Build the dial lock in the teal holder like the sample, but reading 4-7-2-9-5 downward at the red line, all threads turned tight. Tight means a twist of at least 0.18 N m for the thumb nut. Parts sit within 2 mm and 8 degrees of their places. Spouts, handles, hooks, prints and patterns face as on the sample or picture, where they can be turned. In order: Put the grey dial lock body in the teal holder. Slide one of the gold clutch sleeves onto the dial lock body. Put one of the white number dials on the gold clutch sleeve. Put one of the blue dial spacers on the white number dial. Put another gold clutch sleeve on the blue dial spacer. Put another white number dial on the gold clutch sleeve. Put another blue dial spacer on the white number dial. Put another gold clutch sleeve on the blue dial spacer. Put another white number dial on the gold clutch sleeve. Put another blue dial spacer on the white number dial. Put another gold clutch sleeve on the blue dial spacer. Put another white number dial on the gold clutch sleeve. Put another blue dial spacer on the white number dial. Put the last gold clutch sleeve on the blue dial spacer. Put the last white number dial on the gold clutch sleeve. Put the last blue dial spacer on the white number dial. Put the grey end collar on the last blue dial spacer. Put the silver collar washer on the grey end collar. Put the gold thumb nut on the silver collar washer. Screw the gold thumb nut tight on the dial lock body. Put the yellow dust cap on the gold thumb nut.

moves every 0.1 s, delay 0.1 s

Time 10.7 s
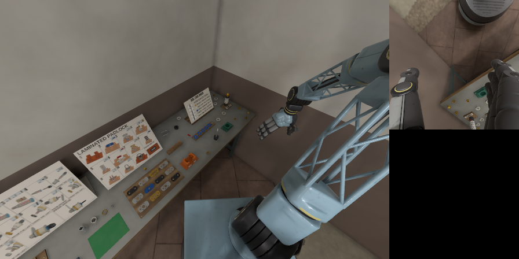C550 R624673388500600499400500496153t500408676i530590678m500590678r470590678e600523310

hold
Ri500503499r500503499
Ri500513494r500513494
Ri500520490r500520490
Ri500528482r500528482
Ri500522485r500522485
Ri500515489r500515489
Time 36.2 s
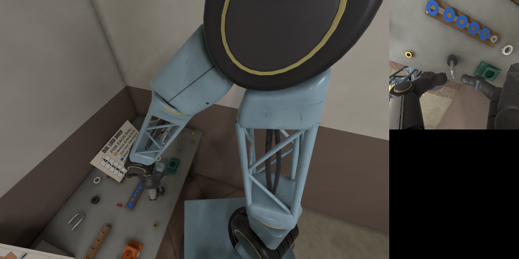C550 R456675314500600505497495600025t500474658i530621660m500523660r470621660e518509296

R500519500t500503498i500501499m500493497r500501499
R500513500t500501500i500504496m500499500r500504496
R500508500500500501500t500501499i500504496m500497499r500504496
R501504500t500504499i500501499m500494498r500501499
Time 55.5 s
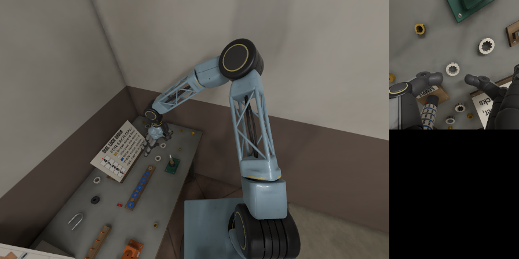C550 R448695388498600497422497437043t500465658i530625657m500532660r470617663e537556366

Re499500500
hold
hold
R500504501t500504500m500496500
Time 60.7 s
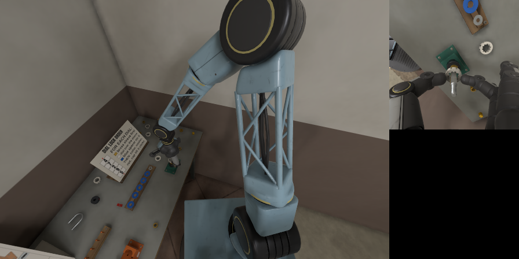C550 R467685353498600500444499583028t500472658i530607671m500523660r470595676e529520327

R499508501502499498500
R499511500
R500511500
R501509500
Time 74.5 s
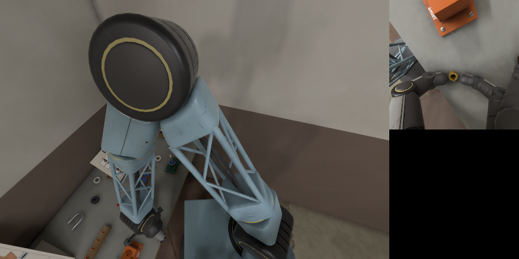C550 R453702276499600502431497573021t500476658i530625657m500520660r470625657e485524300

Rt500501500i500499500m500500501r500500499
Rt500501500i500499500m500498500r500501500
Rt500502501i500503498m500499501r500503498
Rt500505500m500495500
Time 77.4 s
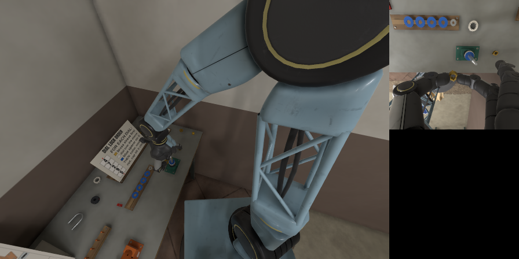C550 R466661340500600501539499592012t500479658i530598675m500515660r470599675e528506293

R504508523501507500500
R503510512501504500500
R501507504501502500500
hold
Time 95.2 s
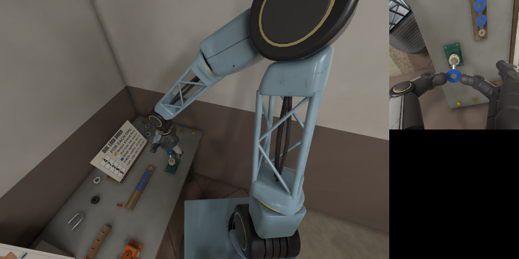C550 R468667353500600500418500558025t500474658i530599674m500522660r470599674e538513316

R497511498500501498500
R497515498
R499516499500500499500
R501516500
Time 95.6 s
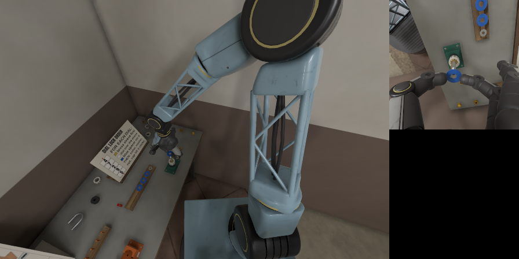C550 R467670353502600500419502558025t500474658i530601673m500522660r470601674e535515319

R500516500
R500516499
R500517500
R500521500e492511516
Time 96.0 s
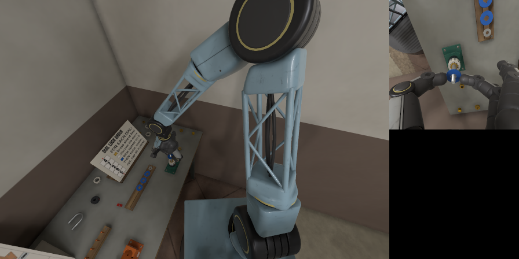C550 R467677353503600500419502558025t500474658i530601673m500522660r470601674e532518324

R500525500
R501521500
R500514500i500502499r500502499
R500507500
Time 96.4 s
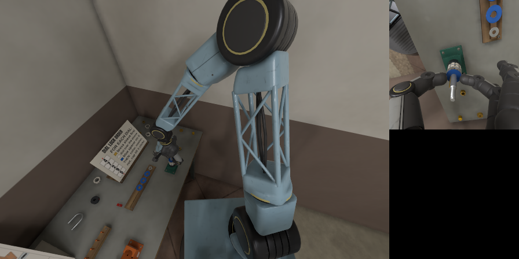C550 R467687353503600500419502558025t500474658i530601673m500522660r470601674e527523331

hold
hold
hold
Rt500502499m500498499
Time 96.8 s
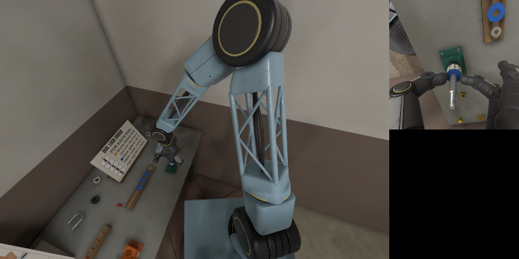C550 R467688353503600500419502558025t500474658i530602672m500522660r470602673e527523331

R500501500t500501500m500499500
R501500500t500499500m500501500
R501497500
R500486500t500498500m500502500
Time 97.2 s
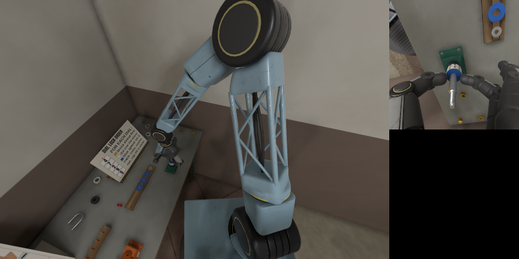C550 R467688353503600500419502558026t500473658i530602672m500522660r470602673e526523331

R500473500t500497500i500506496m500504500r500506496
R500457500i500513492m500504500r500514491
R502448504500499500500i500515491r500516489
R507458524500494501500i500512492m500502500r500515489
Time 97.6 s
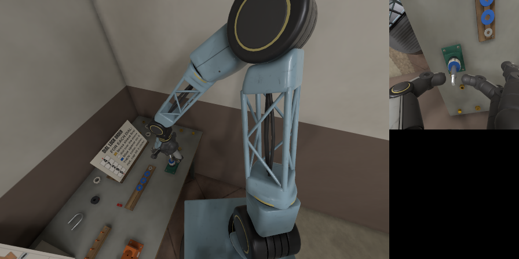C550 R467675353502600500419502558032t500471658i530610668m500526660r470610668e532518324

R513479546500489501500i500510492r500510492
R517507558499485501500i500506495r500507495e522517536
R517527555499483502500i500505496
R514545543500483502500i500505496
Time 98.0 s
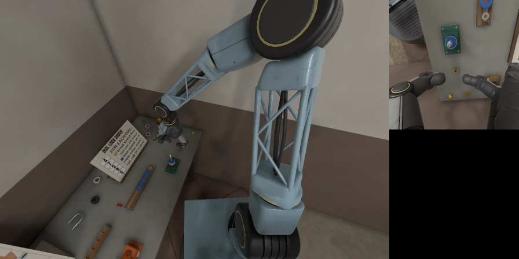C550 R473670371501600500410500544034t500470658i530620662m500527660r470624658e541517325

R510555530501484502500i500504496
R505553516501487501500
R503544508501491501500i500503497
R501531502502494501500i500505496
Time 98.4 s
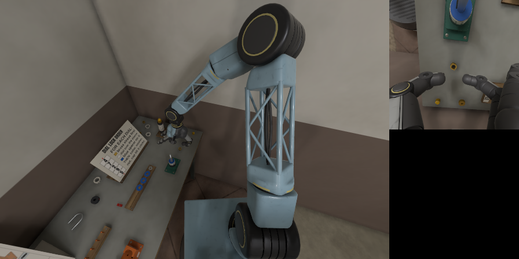C550 R476690382498600499403499524034t500470658i530621660m500527660r470624657e543531345

R500520500i500503497r500500499
R500509499i500503497
R501503500500500500500r500501499
hold
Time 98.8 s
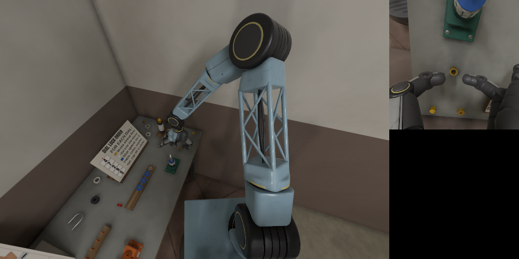C550 R476697382498600501402498520034t500470658i530624657m500527660r470624657e540536350

hold
R499504499t500502500m500498500
R499507498t500505500m500495500
R499509499m500495500
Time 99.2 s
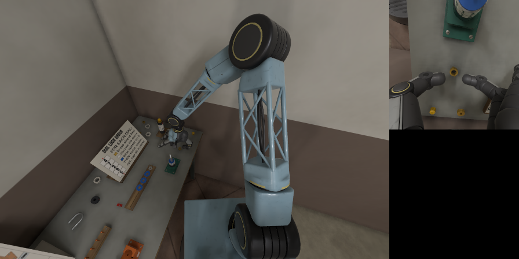C550 R476699382498600500402498520031t500472658i530625657m500526660r470625657e539537351

R500509499t500504500m500495500
R500507500t500503500
R500505500t500503500m500498500e500504504
R500502500t500499500
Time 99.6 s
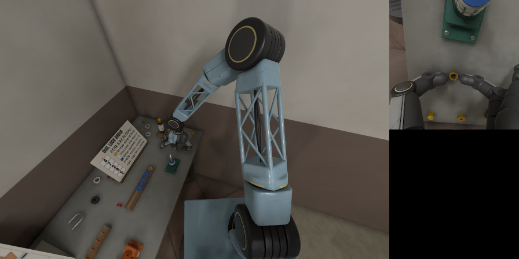C550 R476702382498600500402498520023t500475658i530625657m500521660r470625657e538538352

Rt500501499i500497502m500495498r500497503
Rt500501500i500501500m500499500r500499500
Rt500501500i500501500m500499500
Rm500499501
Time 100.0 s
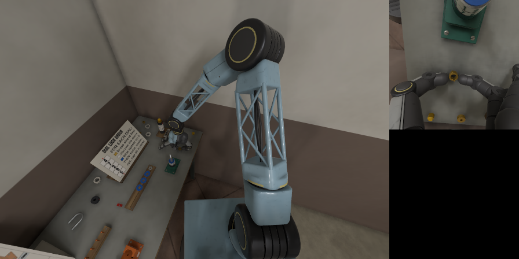C550 R476702382498600500402498520019t500476658i530624658m500518660r470623659e539539353

Rt500504500m500496500r500503497
Rt500505500m500495500
Rt500505500m500495500
Rt500505500
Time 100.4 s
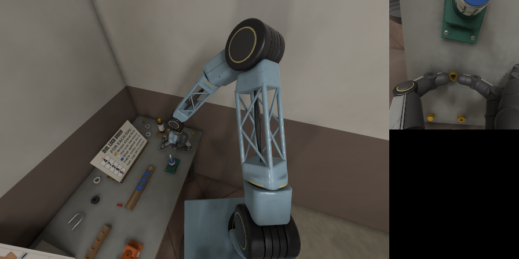C550 R476702382498600500402498520013t500479658i530623658m500515660r470620661e539539353

Rt500500499m500498498
Rt500502498i500499501m500495497r500502498
Rt500503497i500494505m500492495r500497502
R500498500i500491508r500494505
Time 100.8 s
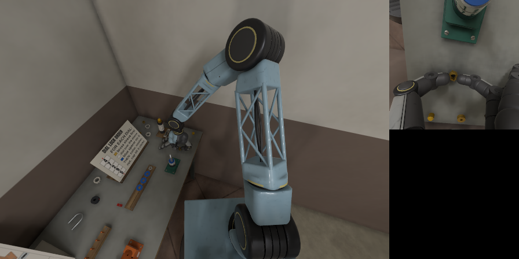C550 R476702382498600500402498520013t500480658i530623659m500515660r470619662e539539353

R500487500500504500500t500505498i500491507m500491496r500493505
R500474499500511500500i500492506r500496503
R500458497500526500500i500493505m500492496r500496503
R499448494500541500500t500506497r500495503
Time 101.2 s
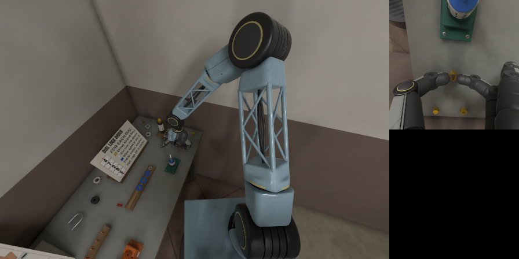C550 R476695381498600501405498531012t500479659i530610669m500514660r470611668e539535349

R497445489500551500500r500497502
R496449484499554500500e492466449
R495457480499552500500i500501499r500497502e491472452
R494463476499550500500r500497501e490476454
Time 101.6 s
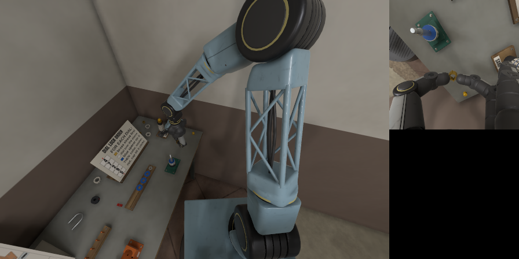C550 R475673377499600503449497586012t500479659i530606671m500514660r470608670e537520329

R492472470499547500500e489481457
R491479466499544500500r500499501
R491487463499540500500r500495503
R490494462499536500500
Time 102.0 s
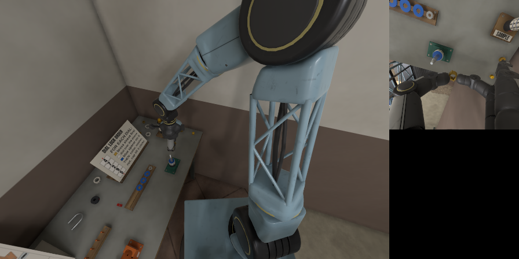C550 R472662364500600503513497599012t500479659i530603674m500514660r470606672e533511310

R491501466499531500500r500500499
R494508478499522500500r500500499
R497511488499512500500r500499500
R499508496499505500500r500495502
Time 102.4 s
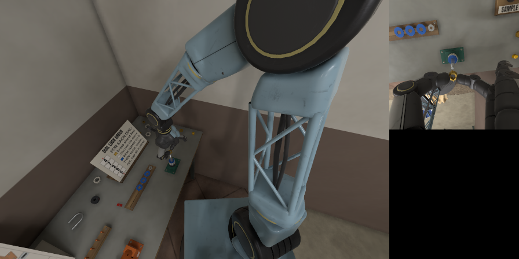C550 R468663352501600502550498586012t500479659i530603674m500514660r470602673e529509302

Rm500493497r500494503
hold
hold
R499505504497499501500
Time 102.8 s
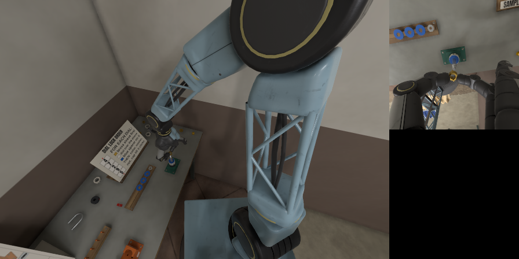C550 R468665351501600501552498585012t500479659i530603674m500515660r470596676e528509303

R498510506495498501500
R498515506495498501500
R499516502
R500516499
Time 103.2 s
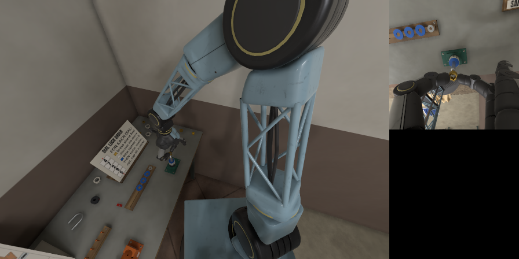C550 R468669353500600495551504586012t500480658i530603674m500515661r470595676e527512309

R500516500
R501517500
R501518500
R501522500
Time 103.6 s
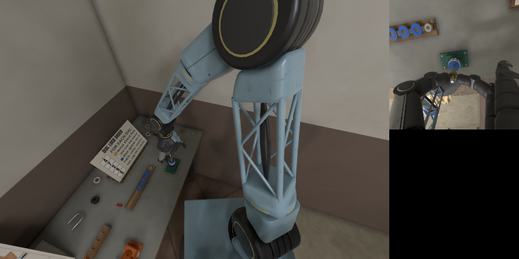C550 R468676353500600495550504586012t500480658i530603674m500515661r470595676e524514314

R500525500
R500521500
R500513500
R500506500
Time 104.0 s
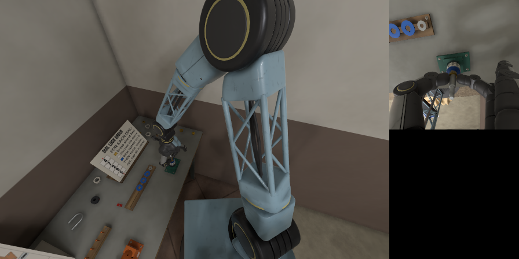C550 R468685353500600495550504586012t500480658i530603674m500515661r470595676e520518320

hold
hold
hold
hold
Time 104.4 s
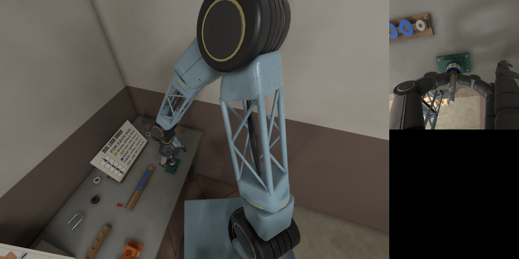C550 R467686353500600496550504586012t500480658i530603674m500515661r470595676e519519321

Rt500503498i500503498m500496498
R500500500t500501500i500501500m500499500
Rt500499500m500501500
R500498500
R501487500t500498500m500502500e509494494
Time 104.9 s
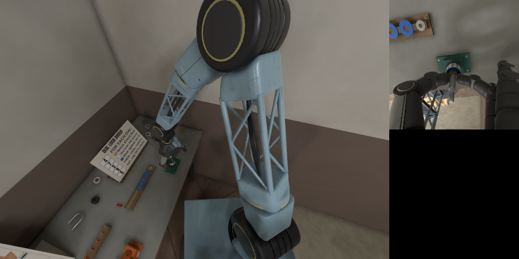C550 R467686353500600496550504586013t500479659i530603674m500515661r470595676e519519321

R501474500t500498500m500503500r500502499e516488485
R500458500t500495500i500503498m500506500r500505497e521482473
R497449503t500492501i500512492m500509500r500517491e522481468
R487454519t500490499i500513491m500511499r500519489
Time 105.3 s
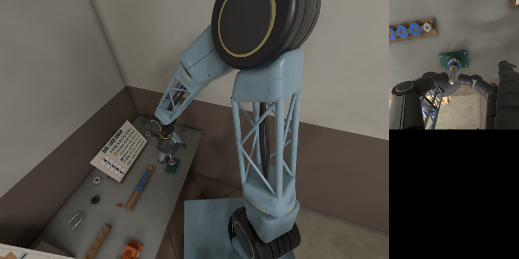C550 R467674353499600496551504586020t500476659i530604673m500519661r470598675e524515315

R475467536500497500500t500489501i500512491m500512500r500518488
R466484549500483499500t500493500i500509493r500512491
R463494553501468499500i500509492m500505500r500510492
R463499553501458500500t500499499i500507494r500507494
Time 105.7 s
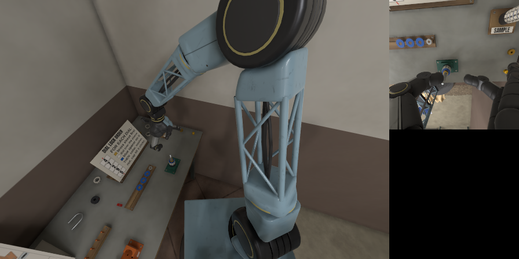C550 R457662368501600497537503593042t500466659i530619662m500531660r470619662e526514315

R464501552501453501500
R466501548502451501500i500505496r500502498e494531546
R469501545502452501500
R471500542502453501500i500503497
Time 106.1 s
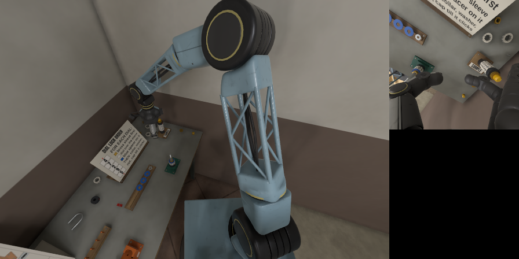C550 R443662389502600498471502596044t500465658i530623659m500532660r470624657e521527334

R472500540502454502500
R472500540501456502500
R473501540501457502500
R472501539501458502500e493538532
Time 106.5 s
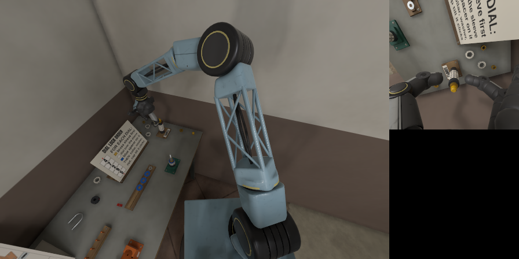C550 R431661406501600500419501558044t500465658i530624657m500532660r470624657e519540350

R472502538501459502500e491541530
R472503540501461501500e486544528
R472508540501463501500
R476524534501468502500
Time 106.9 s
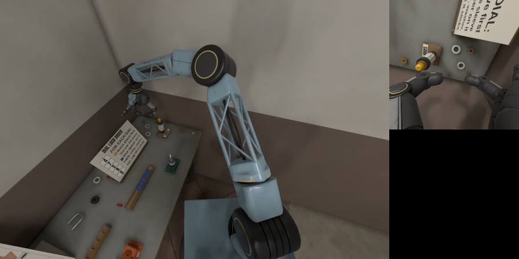C550 R420662423499600500400499504044t500465658i530625657m500532660r470624657e515557363

R482542526501474501500
R490556514501485501500
R495559504
R500552500e497523509
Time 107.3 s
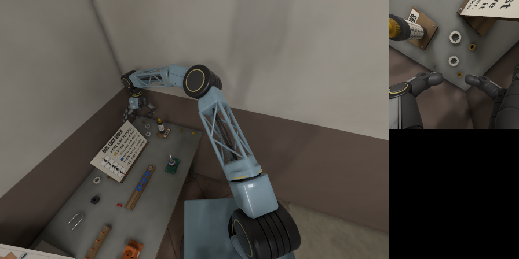C550 R414680432498600498404498473044t500465658i530625657m500532660r470624657e508576371

R501542499e499520508
R500529499
R500518499
R500508499
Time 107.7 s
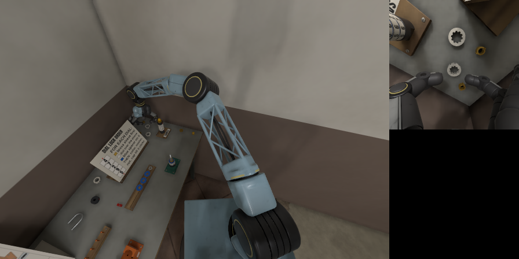C550 R414696432498600499404498473044t500465658i530625657m500532660r470624657e506585374

hold
hold
hold
hold
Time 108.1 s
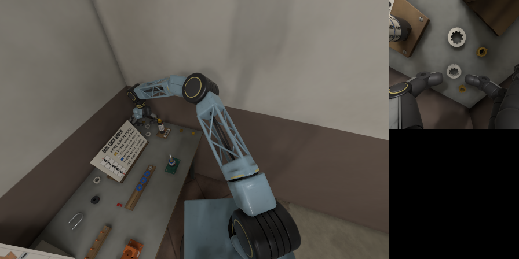C550 R414697432498600500404498473044t500465658i530625657m500532660r470624657e506586374

R500504500t500503500m500498500
R499508500t500502500m500499500
R499510500t500504499i500497502m500496498r500498502
R499508500t500502500i500501500m500499500r500501500
R500506500t500501500i500501500m500499500
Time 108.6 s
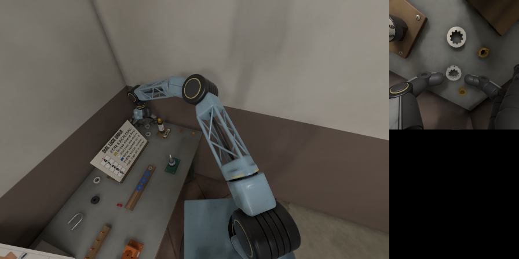C550 R413700432498600499404498473040t500467658i530624657m500531660r470624657e505588374

R500505500t500502500i500499501m500497500r500498502
Rt500499500i500500501m500500501r500499500
R501501499t500502499m500497499
Rt500501500i500503497m500500501r500502498
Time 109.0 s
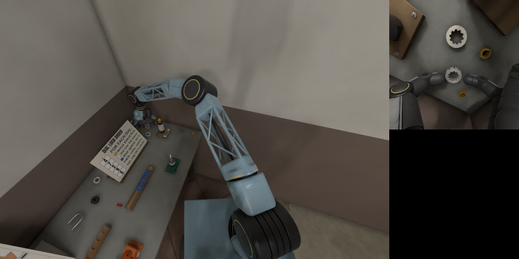C550 R413702432498600500404498473037t500469658i530622660m500528660r470623659e505589375

Ri500501499m500497499r500503497
Ri500501499m500499501r500505496
Rt500504500m500496500
Rt500505500m500496500
Rm500495500
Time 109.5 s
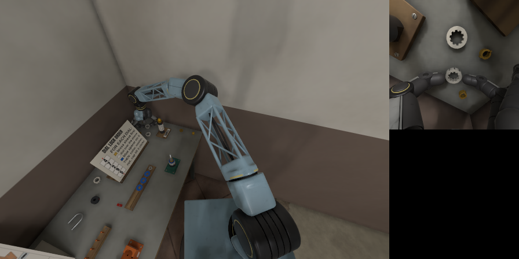C550 R413702432498600500404498473033t500470658i530624657m500526660r470622660e505589375

Rt500504500m500496500
Rt500499500m500499500
Rt500501499i500497502m500496498r500499500
Rt500502498i500493506m500493496r500496504
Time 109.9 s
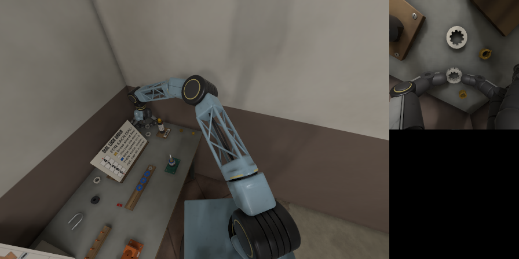C550 R413702432498600500404498473028t500473658i530624657m500524661r470623659e505588375

R500498500t500503498i500492506m500492496r500492507
R500487500t500505498i500492506m500491497r500492506
R500474500i500492506m500492497r500492506
R500457500i500492505r500493505
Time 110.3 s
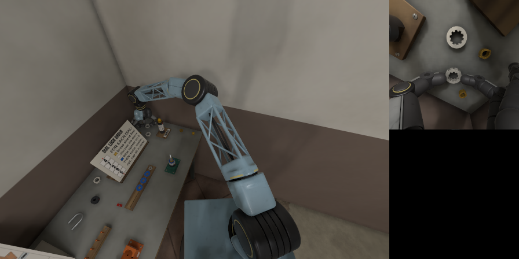C550 R413701432498600500404498473028t500472658i530616663m500523660r470616665e505588374

R500446500500499500500i500492505r500493505
R501437499500498500500i500492505r500495503e507471491
R502434497500497500500i500492505e509472491
R506435492499497499500i500492504r500499500
